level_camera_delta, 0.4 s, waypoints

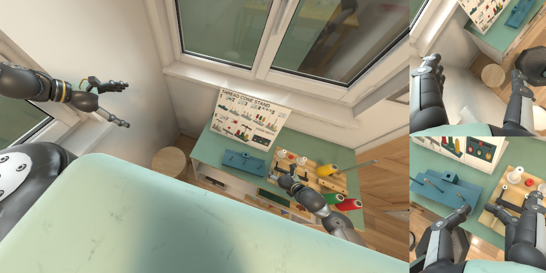R 373 709 208, -6 73 68, 99 -1 10, 24, tips 0 -21 145, 23 93 137, 0 20 146, -23 92 138. L -300 373 355, 52 75 41, 20 36 -91, 126, tips 0 76 145, 23 -74 147, 0 -74 147, -23 -74 147. Base. Camera 837, 0 86 51, 100 0 0

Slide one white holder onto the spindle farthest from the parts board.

R597527456481500499515t500492500i500509492m500507500r500510492 L501500500500500500500 B500500500
